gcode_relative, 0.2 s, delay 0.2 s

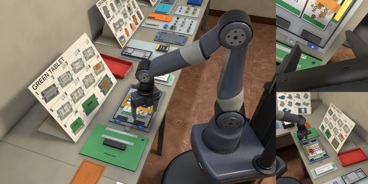R 377 -121 848, 0 0 -100, -96 -28 0, 90. Camera 541 625 1673, -13 -72 -68, -98 18 0

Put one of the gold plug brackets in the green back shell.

G91 G1 X-15.2 Y-20.8 Z-1.3 A-0.3 B0.0 C12.7 S89.7
